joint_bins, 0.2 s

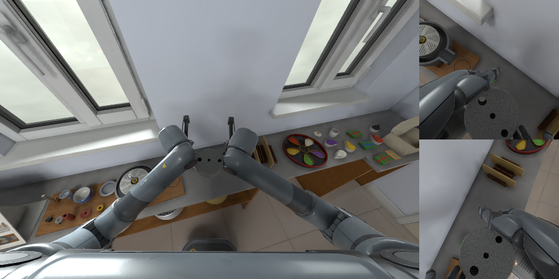R joints 18 33 -45 130 26 -94 151, 475 -26 270, 23 74 -64, 25 -68 -69, 8, tips 71 87 86, 29 108 119, 6 115 126, -18 110 120. L joints 12 24 -38 128 22 -99 141, 475 35 271, 21 -74 -64, -24 -67 70, 8, tips 71 -87 86, 29 -108 119, 6 -116 126, -18 -110 120. Torso joints 771. Base. Head 0 50. Camera 129 0 781, 64 0 -77, 0 -100 0

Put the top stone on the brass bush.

128 128 128 128 128 128 128 0 128 128 128 128 128 128 128 127 129 128 128 128 128 128 128 128 128 128 128 0 128 128 128 128 128 128 128 128 128 128 127 129 128 128 128 133 128 128
